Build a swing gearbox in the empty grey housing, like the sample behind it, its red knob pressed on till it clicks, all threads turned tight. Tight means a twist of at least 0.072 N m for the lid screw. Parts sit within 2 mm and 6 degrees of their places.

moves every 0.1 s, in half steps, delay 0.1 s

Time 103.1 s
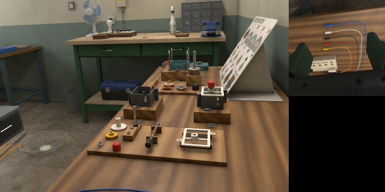C518 R436516328501600500519500598094e374443381

hold
B505500498
B518500493
B535500486
B546499480
B548499479
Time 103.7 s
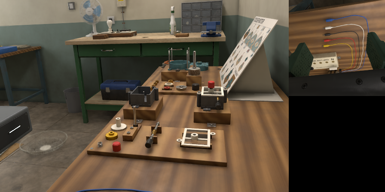C518 R444516324501600499521500598094e381443380

B542499483
B528500490
hold
hold
hold
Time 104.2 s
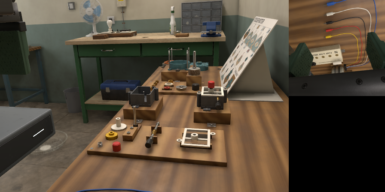C518 R456516317501600500526500597094e398443374

hold
hold
hold
R504508522
R511516545
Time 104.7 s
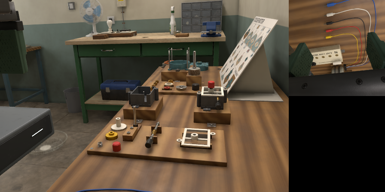C518 R455516317501600499526500597094e398443374

R516524570
R521530588
R523534597
R524536599
R522536600
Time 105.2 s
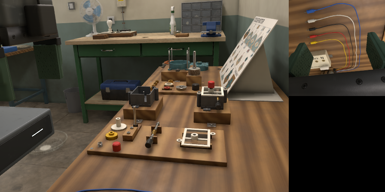C518 R460524338501600499526501597094e394443380

R524538599
R524538599
R524538599
R524538599
R524538599
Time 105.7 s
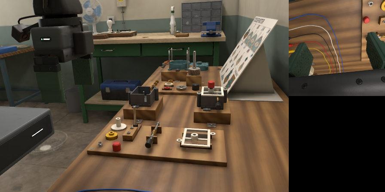C518 R466534364501600499526501597094e394442381

R524540599
R523540597
R523542597
R523542597500500502500
R523544595
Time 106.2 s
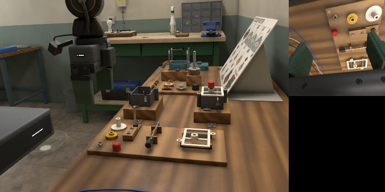C518 R472544390500600500526500597094e403444383

R522544590
R517540568
R510532543
R506518519
hold
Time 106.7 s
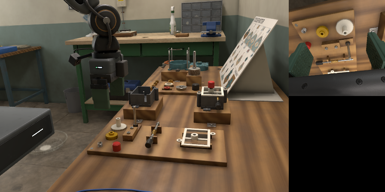C518 R476554408499600499526501597094e416447390

R502500502
hold
R502502500500498500460
R504510501500498498460
R507518505502500498460
R509524506
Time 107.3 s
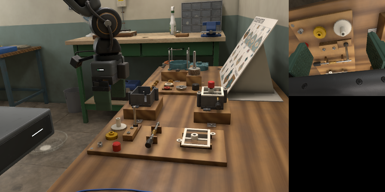C518 R477556408501600500525500597094e417448391

R509524506500500500460
R509524506500498500460
R507524505500498498460
R507526505502500498460
R505526503
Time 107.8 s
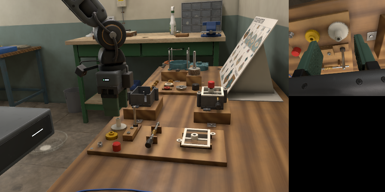C518 R479562410501600500525500597051e423451393

R504526501
R502526502
R500526500
R500522500
R500512500
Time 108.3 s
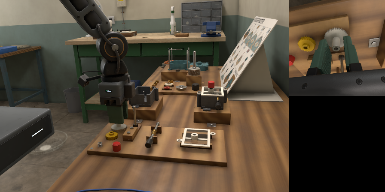C518 R480569410501600501525499597025e428454394

R500504500
hold
R500500500500500500475
R500500500
hold
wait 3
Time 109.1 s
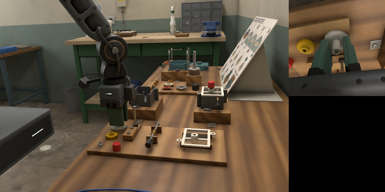C518 R480570410501600501525499597018e429454395

hold
hold
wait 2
R503478504
R504454511
R514434530
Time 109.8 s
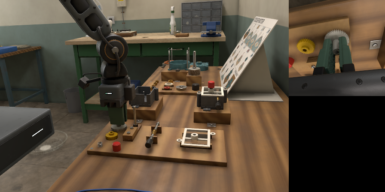C518 R480570410501600501525499597011e428454395

R525428552
R535432573
R537444584
R540458590
R543470593500500500500
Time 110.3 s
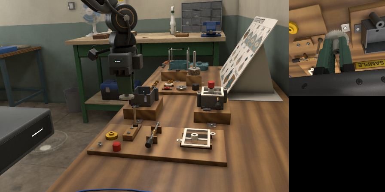C518 R487552425501600501525499597011e424452398

R543486594
R540502588
R528520562
R516530531
R506522511
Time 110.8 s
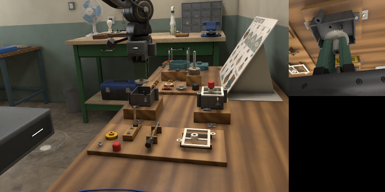C518 R497549448501600500525500597011e432460409

hold
R500502500
hold
hold
hold
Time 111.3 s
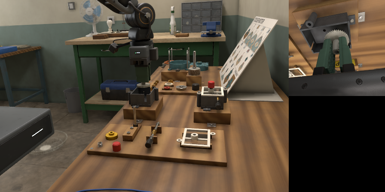C518 R498552449501600501525499597011e434462410

R498504500498500500500
R498508500
R500510500
R500510500
R500512500
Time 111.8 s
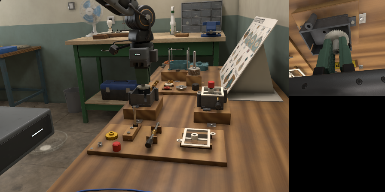C518 R498554449501600500525500597011e434463410

R500512500
R500512498
R500510498
R500508500
R500506500
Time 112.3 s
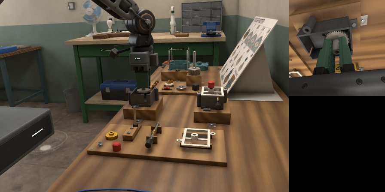C518 R498557449501600500525500597011e435464411

R500506500
R500508500
R500512500
R500512500
R500510500
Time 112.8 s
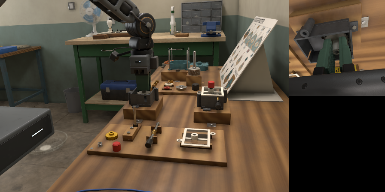C518 R498559449501600500525500597011e436465412

R500510500
R500512500
R500512500
R500512500
hold
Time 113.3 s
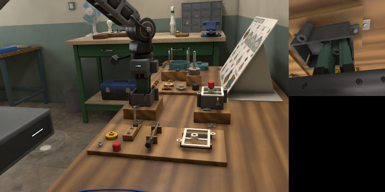C518 R498562449501600500525500597011e437466412

hold
R500502500500500502510
R500500500500500500507
hold
hold
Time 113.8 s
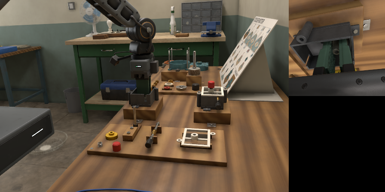C518 R498562449501600500525500597011e437466412

hold
hold
hold
hold
R500482498
R499462496
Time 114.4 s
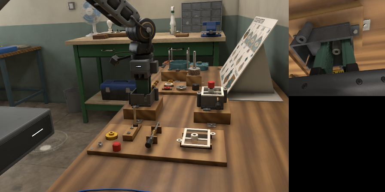C518 R498562449501600500525500597018e437466412

R496454480
R494458458
R490466429500500502500
R488472409
R486482397
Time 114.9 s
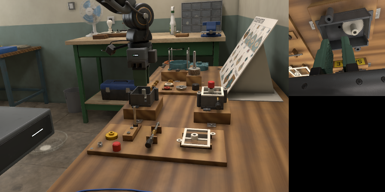C518 R496552438501600500525499597018e432459406

R484488397
R484496397
R485504403
R487514425
R493518454
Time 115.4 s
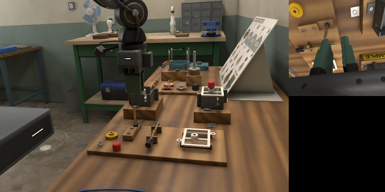C518 R492551412501600501525499597018e426452394

R496514480
R499506494500500500500
R500500500
hold
hold
hold
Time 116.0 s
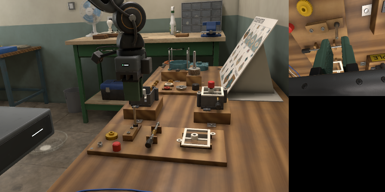C518 R492553408501600500525499597018e426452392

R498514500
R498528500
R498540500
R500544500
R500540500
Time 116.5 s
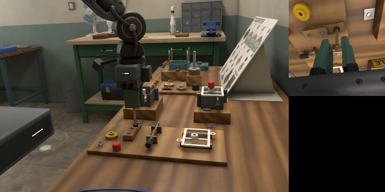C518 R491559408501600500525499597018e428453392

R500530500
hold
R500504500
hold
R500500500500500500482
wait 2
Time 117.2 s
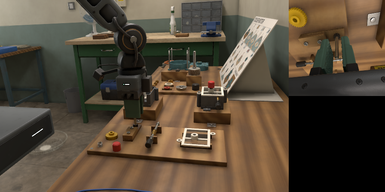C518 R491564408501600500525499597018e432456393

hold
hold
hold
hold
hold
R500480502
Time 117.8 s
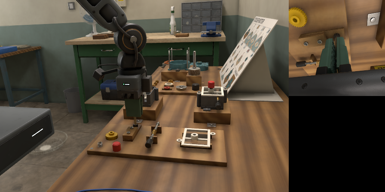C518 R491564408501600500525499597005e432456393

R502456510
R505438534
R508432562
R510434582
R512440591
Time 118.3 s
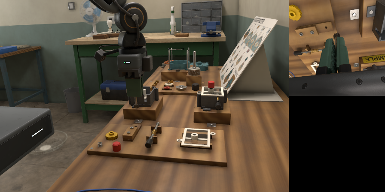C518 R492551417501600500525500597005e427453394

R514454601
R512474602
R510516582
R506552552
R503564524
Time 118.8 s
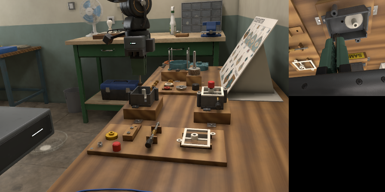C518 R495546441500600500525500597005e429456404

R502554508
R500530500
hold
hold
R500500498
hold
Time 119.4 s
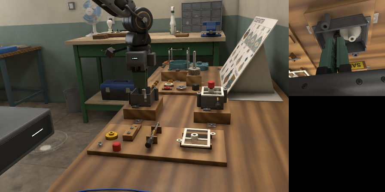C518 R495555443501600501525499597005e433460407

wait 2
R500502500
R500504500
R500506500
R500508500
R500508500
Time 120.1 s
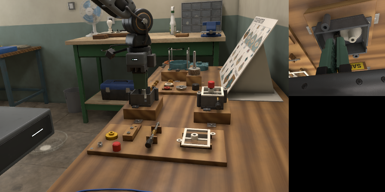C518 R495556443501600501525499597005e433461407

R500508500
R500508498
R500508498
hold
hold
R500502500498500500500
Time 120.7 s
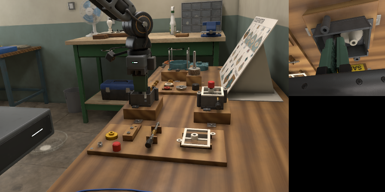C518 R495558442501600501525499597005e434461408

R500500500498500500510
R500500500500500500509
hold
hold
hold
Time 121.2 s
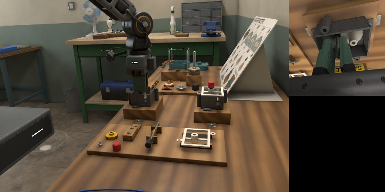C518 R495558442501600500525500597015e434461408

hold
hold
hold
hold
R500478500
R500458498500500500510
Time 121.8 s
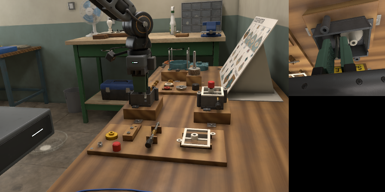C518 R495558442501600500525500597014e434461408

R496446493
R492452479
R479470447
R467492417
R458512402
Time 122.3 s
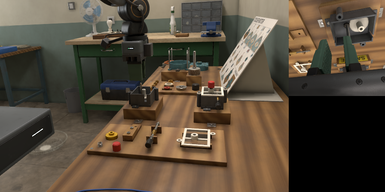C518 R493547437501600500525499597024e428456403

R458524400
R458532400
R460538402
R461544406
R465548415
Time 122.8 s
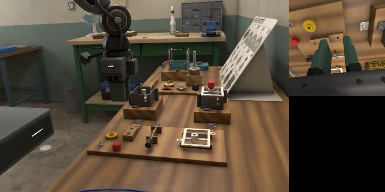C518 R482555409501600501525499597024e421449392

R473544436
R484536458
R492520481500500498500
hold
R500500500
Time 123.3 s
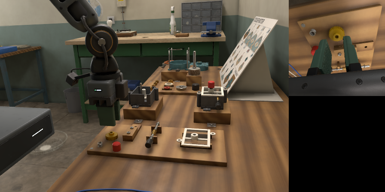C518 R477564396502600501525499597024e422450388

hold
hold
hold
R500516500
R500534500
R500540500
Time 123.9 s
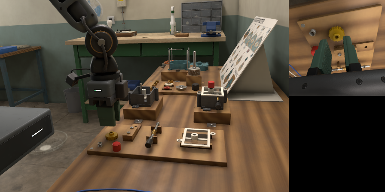C518 R477565396502600500525499597024e423450388

R500532500
R500518500
hold
R500500500
R500500500500500500476
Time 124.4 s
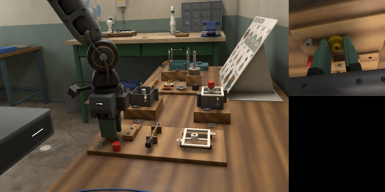C518 R477572397502600500525499597024e428453389

hold
hold
hold
hold
hold
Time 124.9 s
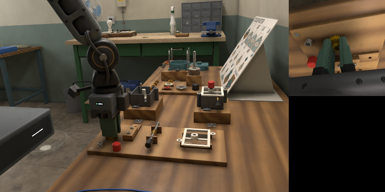C518 R477572397502600500525499597013e428453389

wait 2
R504482507
R508464519
R516450542
R526446560
R531446573
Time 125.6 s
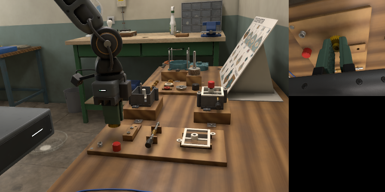C518 R478565401502600500525499597012e424451390

R532446577500500502500
R534450581
R535454583
R535458585500500500500
R535462585
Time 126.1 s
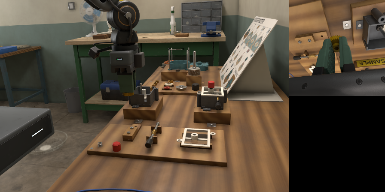C518 R488550424501600500525500597012e424452396

R535474583
R532486577
R523506555
R512520528
R505516507
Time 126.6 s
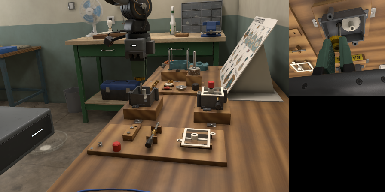C518 R495547442500600500525500597012e430457405

hold
R500500500
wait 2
R500502498
R500504498
R500506500
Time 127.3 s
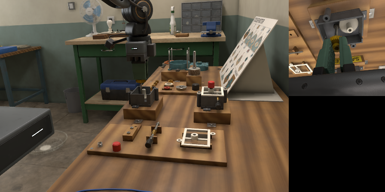C518 R496548443501600500525500597012e431458406

R500506500
R500506500
R500506500
R500510500
R500512500
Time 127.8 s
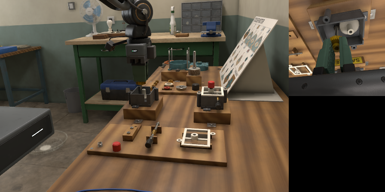C518 R496550443501600500525500597012e431459406

R500512500
R500510500
R500510498
R500512500
R500512500
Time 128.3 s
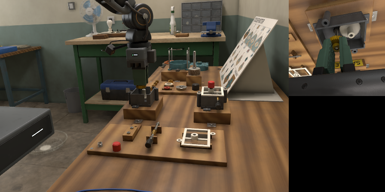C518 R496553443501600500525500597012e432460407

R500512500
R500512498
R500512500
R500512500
R500510500
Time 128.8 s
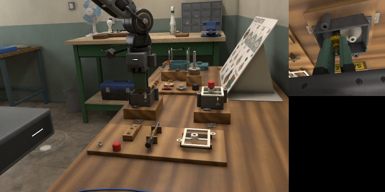C518 R496556443501600500525500597012e434461408

R500510500
R500512500
R500512500
R500512498
R500512498
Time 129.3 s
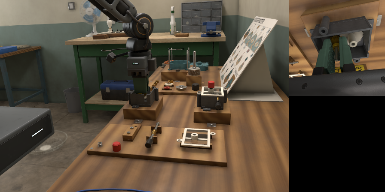C518 R496559443501600500525500597012e435462408

R500512500
R500510500
R500508500
hold
hold
